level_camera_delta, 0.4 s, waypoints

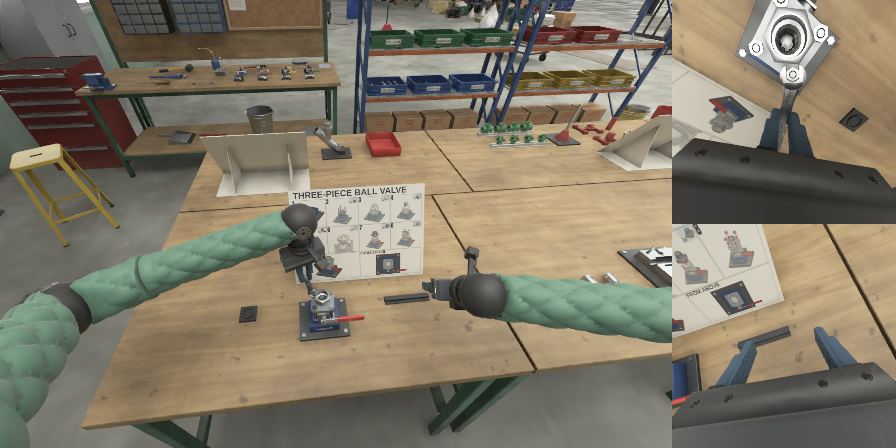R 282 628 442, 0 77 64, 100 0 0, 81. L -88 652 491, 0 100 0, -90 0 -44, 13. Base. Head 0 42. Camera 764, 0 68 74, 100 0 0

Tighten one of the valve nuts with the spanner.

R500500500 L495499498500493499487 B500500500 E499495
